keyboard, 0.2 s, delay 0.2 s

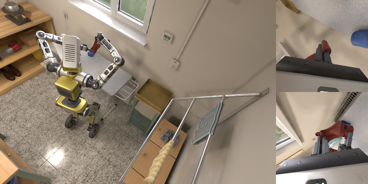R -242 993 1359, -24 58 78, 8 81 -58, 5. L -313 1163 1349, 86 44 26, -47 48 74, 4. Base. Camera 2195, 14 80 58, 98 -18 0

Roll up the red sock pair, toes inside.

R> f1 x4 L> x4
